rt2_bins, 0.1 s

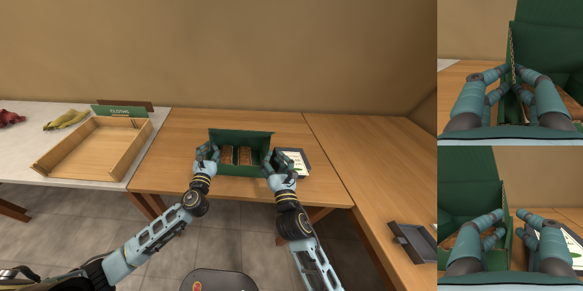R 489 -164 126, 99 7 9, 8 -100 -2, 17, tips 19 -17 131, 19 17 131, -19 17 131, -19 -17 131. L 532 70 114, 99 -9 7, -9 -99 6, 0, tips 19 7 131, 19 -7 130, -19 -7 131, -19 7 131. Base. Head 4 45. Camera 132 7 527, 71 5 -71, 8 -100 0

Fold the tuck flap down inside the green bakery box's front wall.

0 132 119 135 123 126 126 206 128 128 128 128 128 128 128 128 128 128 128 128 128 128 128 128 128 128 255 128 128 128 128 128 128 128 128 128 128 128 128 128 128 128 128 128
